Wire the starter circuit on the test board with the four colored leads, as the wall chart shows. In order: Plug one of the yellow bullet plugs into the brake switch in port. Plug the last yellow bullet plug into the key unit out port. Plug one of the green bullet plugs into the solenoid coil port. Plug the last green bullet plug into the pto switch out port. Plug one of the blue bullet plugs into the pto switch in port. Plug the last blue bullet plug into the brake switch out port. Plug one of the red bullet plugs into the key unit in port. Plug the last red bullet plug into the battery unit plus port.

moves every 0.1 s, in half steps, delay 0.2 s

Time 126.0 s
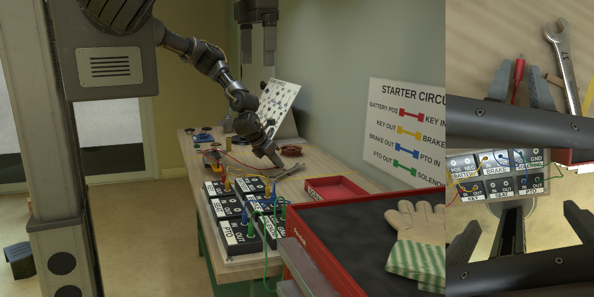C517 R518513438500600500529500404110e525414381 L550612553557578526543500409024e487515581

hold
L500500500500500500476
hold
hold
hold
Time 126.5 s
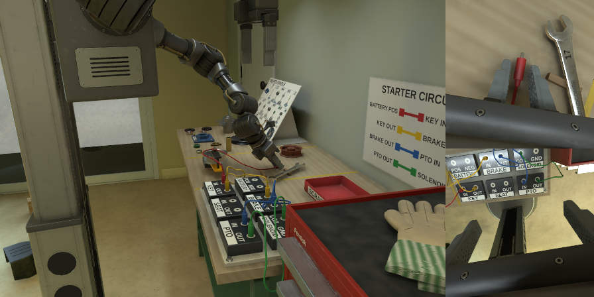C517 R518513438500600500529500404110e525414381 L550613553557578526542499409024e486516581

hold
hold
L499498498
L499490498501500502500
L500482500498500505500
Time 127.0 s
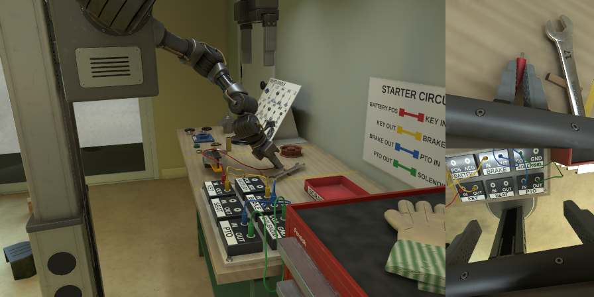C517 R518513438500600500529500404110e525414381 L550613553557578526542499409011e486517581

L500472500493500516500
L500464500488500524500
L500462500487500527500
L498468501489500526500
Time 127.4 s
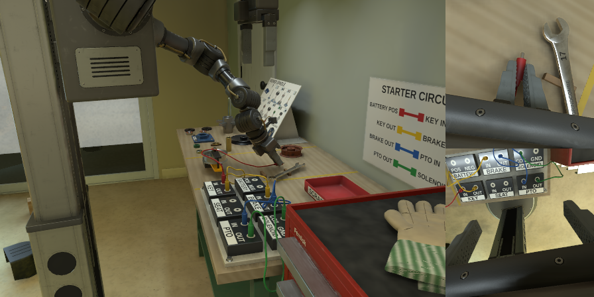C517 R518513438500600500529500404110e525414381 L550609552552582524542499409011e486515582

L497480499
L499492498497500508500
L500498500
hold
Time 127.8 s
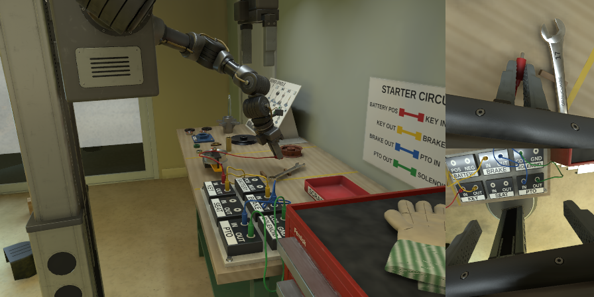C517 R518513438500600500529500404110e525414381 L550604552540590518542500409011e488510583

hold
hold
L499484498501500502500e508484499
L499468496500498504500
L497448493495498515500
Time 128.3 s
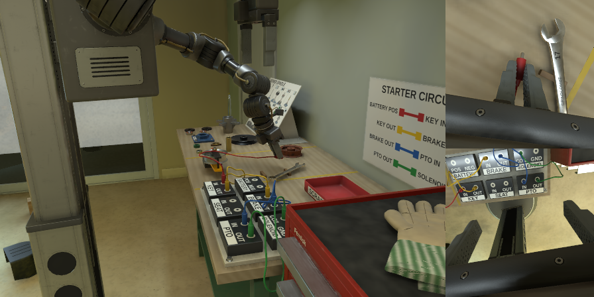C517 R518513438500600500529500404110e525414381 L550604552539590518542499409011e488509583

L493442488489496526500
L492442484485496534500
L488450481481496535500
L488454479481496535500
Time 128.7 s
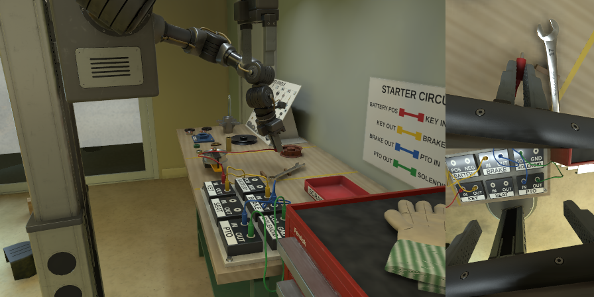C517 R518513438500600500529500404110e525414381 L549596551531594515543500410011e491503583

L486454475482496537500e533462468
L485456472482496537500e535456463
L482456466481494535500e536454460
L479458463480494536500e533460459
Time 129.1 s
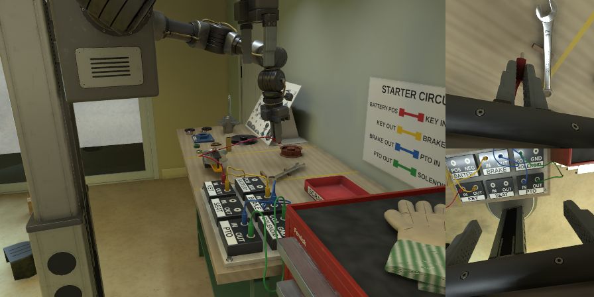C517 R518513438500600500529500404110e525414381 L547586547508600504546500411011e496496578

L478458459480494536500e533462453
L474460456480494536500e530466450
L475462452480494536500e531472443
L471468447479494534500e528482446
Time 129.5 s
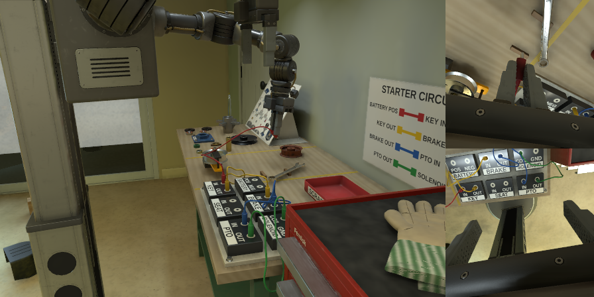C517 R518513438500600500529500404110e525414381 L543578540484598491549500413011e503488570

L469470441479494534500e525486443
L466474436479492534500e525492443
L464484430479492534500e522502442
L461494423478492532500e515510451
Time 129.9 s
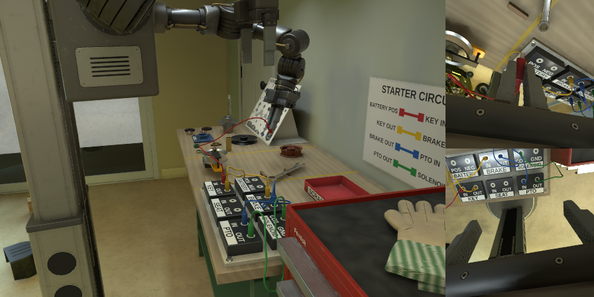C517 R518513438500600500529500404110e525414381 L537571530463590477553500415011e508483560

L458510420477490530500e513526463
L456534420479490530500e506546466
L460556425480488525500e503570469
L467578438484490519500e497588460
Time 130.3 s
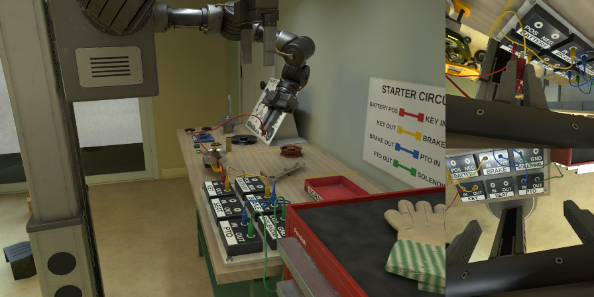C517 R518513437500600500529500404110e525414381 L530570516446576463557500418011e512485550

L478588455490490513500e493590454
L485588472496492506500e493582454
L492576484e490564459
L498556494e492542469
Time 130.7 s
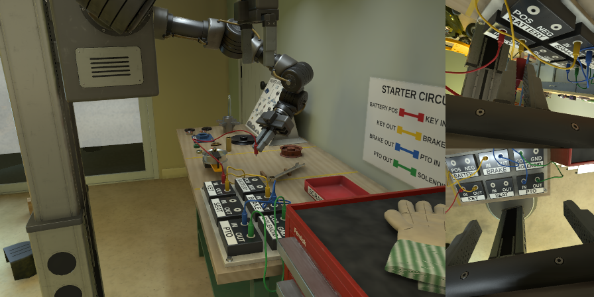C517 R518513438500600500529500404110e525414381 L523583504439563451563500422011e512500542

L500536500
L500518500500500500500
hold
hold
